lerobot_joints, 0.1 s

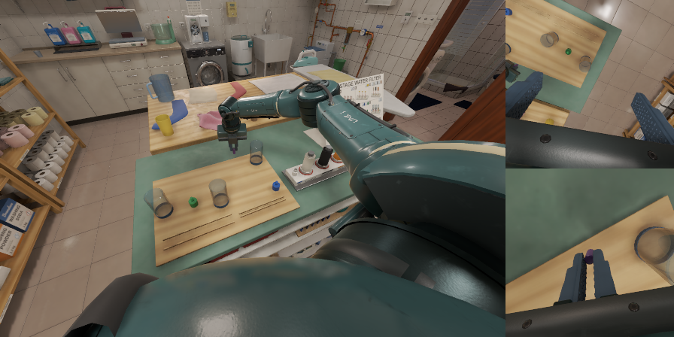R joints 86 33 -109 56 -91 63 54, 631 -311 87, 20 -10 -98, -46 -89 -1, 11. L joints 149 3 -119 57 151 -107 47, 416 29 569, 0 0 -100, 0 100 0, 110. Torso joints 495. Base. Head -34 46. Camera 96 -46 564, 57 -39 -72, -57 -82 0
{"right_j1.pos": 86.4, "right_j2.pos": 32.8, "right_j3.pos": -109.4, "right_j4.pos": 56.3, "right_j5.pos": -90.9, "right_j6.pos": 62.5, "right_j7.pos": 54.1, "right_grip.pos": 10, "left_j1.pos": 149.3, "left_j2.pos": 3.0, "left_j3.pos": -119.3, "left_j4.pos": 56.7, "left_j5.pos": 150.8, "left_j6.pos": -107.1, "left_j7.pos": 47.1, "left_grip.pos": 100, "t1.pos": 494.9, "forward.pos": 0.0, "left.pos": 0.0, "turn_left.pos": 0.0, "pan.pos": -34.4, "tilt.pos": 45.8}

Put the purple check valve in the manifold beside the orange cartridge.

{"right_j1.pos": 92.0, "right_j2.pos": 38.2, "right_j3.pos": -109.5, "right_j4.pos": 62.1, "right_j5.pos": -89.6, "right_j6.pos": 66.6, "right_j7.pos": 52.3, "right_grip.pos": 0, "left_j1.pos": 149.4, "left_j2.pos": 2.9, "left_j3.pos": -119.3, "left_j4.pos": 56.6, "left_j5.pos": 150.8, "left_j6.pos": -107.2, "left_j7.pos": 47.1, "left_grip.pos": 100, "t1.pos": 494.4, "forward.pos": 0.0, "left.pos": 0.0, "turn_left.pos": 0.0, "pan.pos": -34.3, "tilt.pos": 45.7}
